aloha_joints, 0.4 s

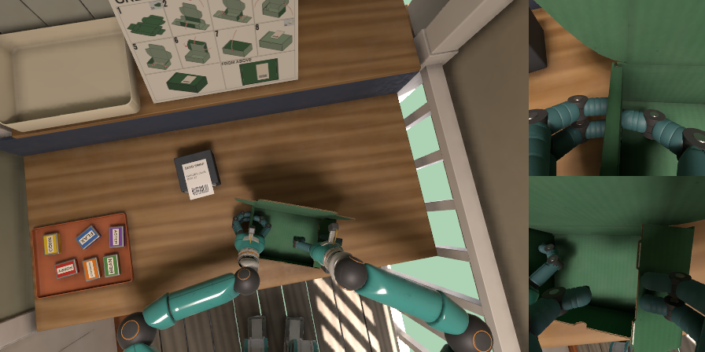R joints 95 51 -63 101 -104 76 -16, 560 -54 119, 27 23 -93, -3 -97 -25, 44, tips 0 -32 129, 12 30 131, -12 28 131. L joints 74 49 -64 106 -162 71 -19, 628 122 34, 77 -3 -64, -11 -99 -9, 4, tips 0 11 129, 12 -11 130, -12 -10 130. Torso joints 419. Base. Camera 601 95 1089, 14 -1 -99, 2 -100 1
[1.294, 0.853, -1.111, 1.844, -2.826, 1.246, -0.328, 0.03, 0.000, 0.011, 0.129, 0.012, -0.011, 0.130, -0.012, -0.010, 0.130, 1.665, 0.894, -1.105, 1.757, -1.821, 1.332, -0.276, 0.35, 0.000, -0.032, 0.129, 0.012, 0.030, 0.131, -0.012, 0.028, 0.131, 0.419, 0.000, 0.000, 0.000]

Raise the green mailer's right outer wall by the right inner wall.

[1.295, 0.850, -1.113, 1.843, -2.829, 1.252, -0.328, 0.00, 0.000, 0.000, 0.123, 0.012, 0.001, 0.123, -0.012, 0.001, 0.124, 1.613, 1.115, -1.004, 1.840, -1.689, 1.321, -0.391, 0.36, 0.000, -0.032, 0.129, 0.012, 0.030, 0.131, -0.012, 0.031, 0.131, 0.419, 0.000, 0.000, 0.000]
